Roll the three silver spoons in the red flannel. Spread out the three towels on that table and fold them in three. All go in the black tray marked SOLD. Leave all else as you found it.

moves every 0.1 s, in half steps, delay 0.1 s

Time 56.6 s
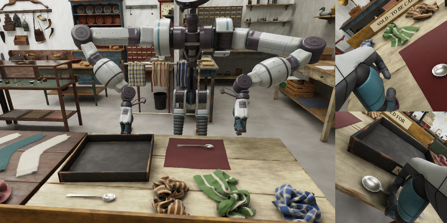C521 R440649541499600495487495401000t525544632i527568635m509555581e371515606 L586628505499600500511500599013t524465634i526418635m508446593e694534565

R500480500t500503499i501497498m500501500
R500480500
R503482501
R503482501
R500482500
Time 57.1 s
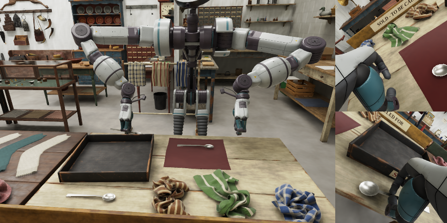C521 R440644541499600495487495401000t524544633i528568635m509556581e370512610 L586627505499600500511500599013t524465634i526418635m508446593e694534565

R498482501e496488515
R500482500e495486513
R500482500e497488512
R500480500
R501482502
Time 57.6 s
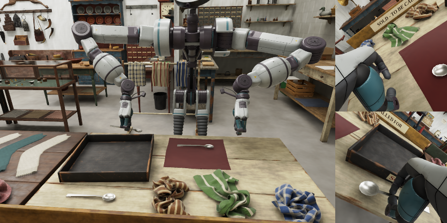C521 R440639541499600495487495401000t524544633i528568635m509556581e369510614 L586627505499600500511500599013t524465634i526418635m508446593e694534565

R500482500
R500482500
R500482500
hold
hold
